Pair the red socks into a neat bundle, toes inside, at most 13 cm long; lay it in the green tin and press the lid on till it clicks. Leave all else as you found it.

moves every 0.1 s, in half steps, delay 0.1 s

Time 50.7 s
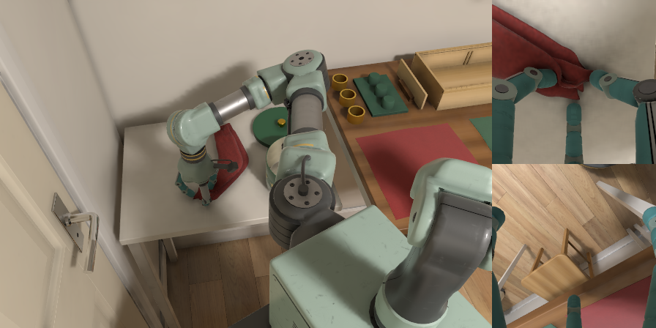C549 R608685354500600500450500587142t500418647i571541647m429541647e649640298 L462719416501600500539500408039t500527646i524486646m476486646e526642437

Lt500495500m504502500
Lt500495500i501499501m504502500
Lt500495500m504502500
Lt500495500i502499501m504502500
Lt500495500m504502500
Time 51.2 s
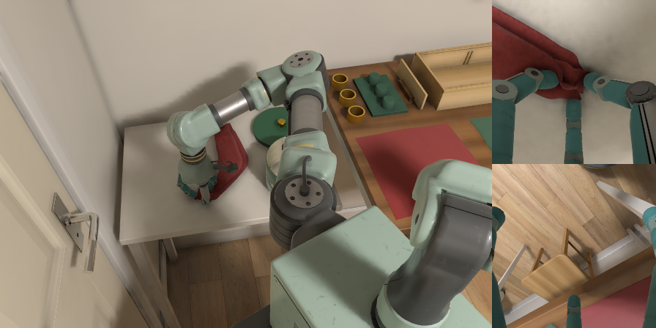C549 R608685354500600500450500587142t500418647i571541647m429541647e649640298 L462719416501600500539500408029t500519647i523487645m482489646e525643437

Lt500495500i502499501m504502500
Lt500495500m504503500
Lt500495500m504503500
Lt500495500i502499501m504503500
Lt500495500m504502500
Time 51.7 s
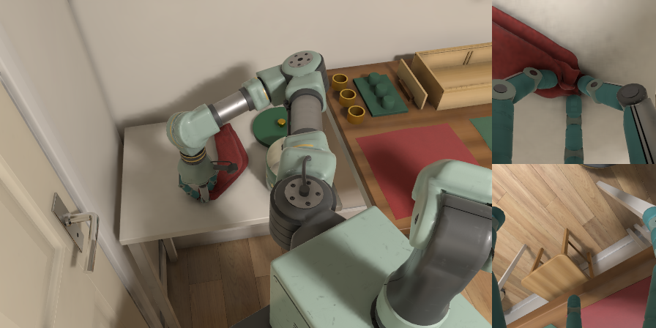C549 R608685354500600500450500587142t500418647i571541647m429541647e649640298 L462719416501600500539500408021t500513647i524486645m487492647e525643437

Lt500495500m504502500
Lt500495500i503498502m504503500
Lt500495500m504503500
Lt500495500m505503500
Lt500499499m506504499
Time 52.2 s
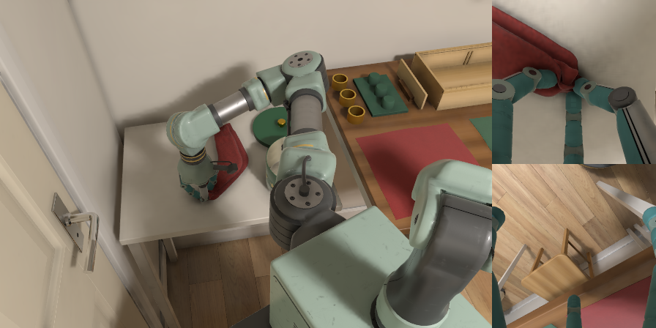C549 R608685354500600500450500587142t500418647i571541647m429541647e649640298 L462719416501600500539500408014t500507648i525486645m491494648e525643437

Lt500500499m506505499
L502504499t500494497i498501500m506505496
L502502499t500488494i490505497m512508491
L502500499t500483491i484509494m518511486
L500498497t500484491i484509493m517512486
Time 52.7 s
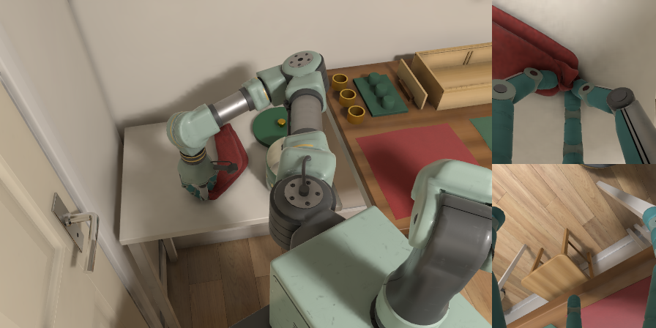C549 R608685354500600500450500587142t500418647i571541647m429541647e649640298 L462719416501600500538500408005t500504646i519489643m497494646e525643437

Li489507495
Lm516515487
Lt500486492
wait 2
L500490500
L502482503t500486492
L505464509
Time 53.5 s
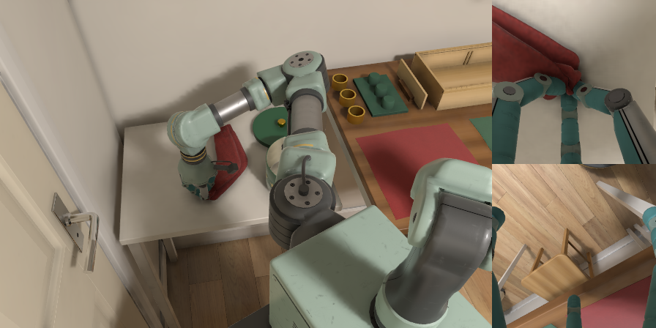C549 R608685354500600500450500587142t500418647i571541647m429541647e649640298 L462719416500600500538500408001t500502646i513492641m498492646e526642437

L508448514500498500500
L512434521500494500500t500485492
L515426532500490500500
L523424545500484500500i493505497m516516487
L530428560500478500500t500485491
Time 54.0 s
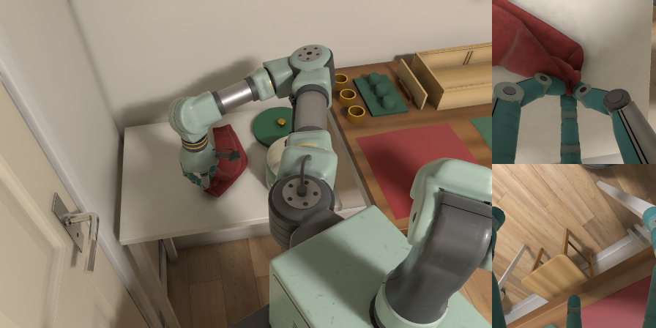C549 R608685354500600500450500587142t500418647i571541647m429541647e649640298 L463710419500600500541500409001t500502646i513491642m498492646e529638436

L537444573500472500500
L541460583501468502500m517517486
L541484583500466500500e551518487
L540504578502466499500
L535522569502470499500i492505496
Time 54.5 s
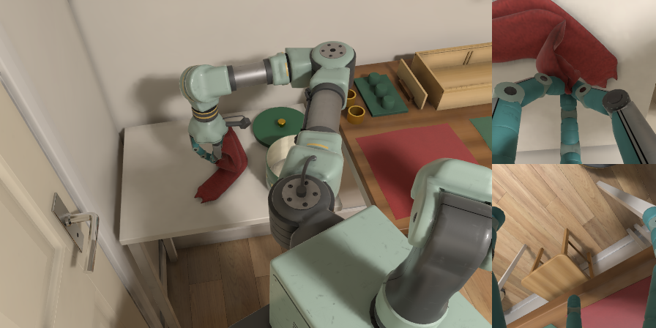C549 R608685354500600500450500587142t500418647i571541647m429541647e649640298 L471700435500600499558500418001t500502646i513492642m499492646e541637434

L532530559502474499500
L525530547501482502500t500492494i495504498m510513490
L520528538500488500500t500506498i499501502m497505497
L515524532500492500500t500515500i502499504m487499500
L515522529502494499500t500515500i502498504m487496501
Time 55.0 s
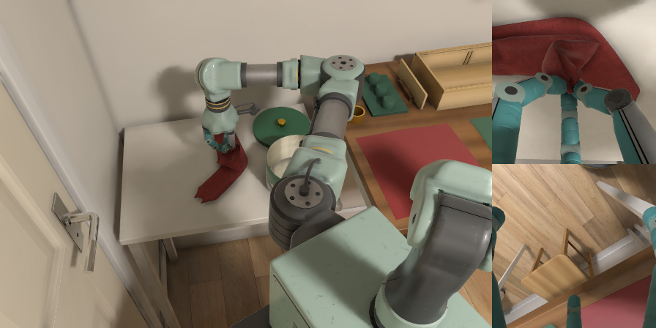C549 R608685354500600500450500586142t500418647i571541647m429541647e649640298 L476706446500600499569500427003t500506645i513493643m497494645e544645432

L517520530502494499500t500511501m490497502
L520518538i502499501m494498501
L521516549
L522512559500502500500t500504500i504498500m495497500
L511500571500512500500t500512500i511494500m488494500
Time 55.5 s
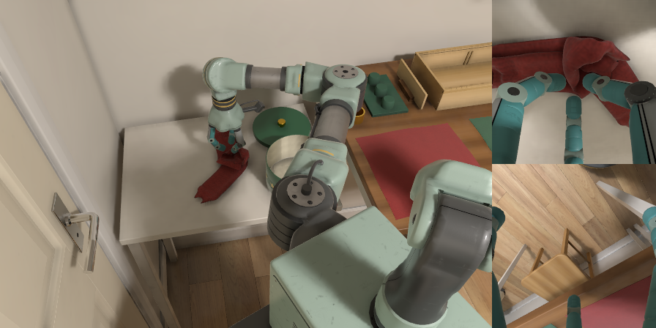C549 R608685354500600500450500587142t500418647i571541647m429541647e649640298 L480710453500600500571500429022t500520646i517490647m484491647e546650431

L495486581501522502500t500513500i512493500m488493500
L476470588503534500500
L460458594503542500500
L451454590502546499500
L451454586500546500500
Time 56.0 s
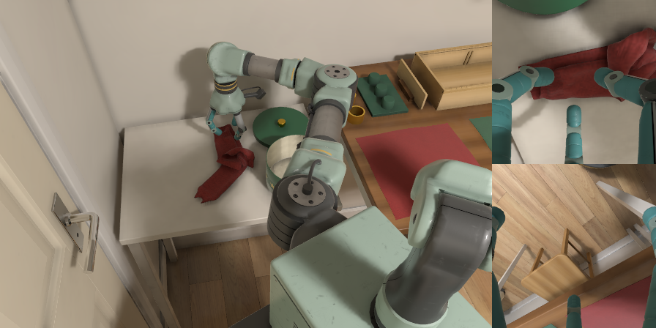C549 R608685354500600500450500587142t500418647i571541647m429541647e649640298 L478708468500600500560500420049t500533646i528484647m472484647e539648434

L458462566500538500500
L470470549503528500500
L483482527503516500500e464486506
hold
hold
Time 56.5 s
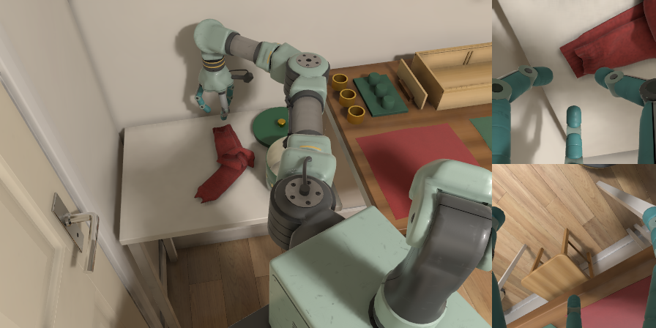C549 R608685354500600500450500587142t500418647i571541647m429541647e649639298 L471702481500600500539500408050t500533646i529483647m472483647e525643437

hold
hold
hold
L503494488t500505500i504498500m496498500
L508490478t500513500i511494500m488494500
L519486457t500516500i514492500m486492500
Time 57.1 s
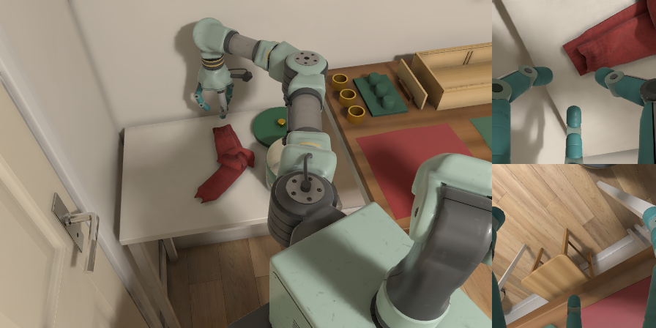C549 R608685354500600500450500587142t500418647i571541647m429541647e649639298 L471702481500600500539500408052t500534646i530483647m471483647e525642437

L527484438
L536480417
L542478402
L546476394
L546476391
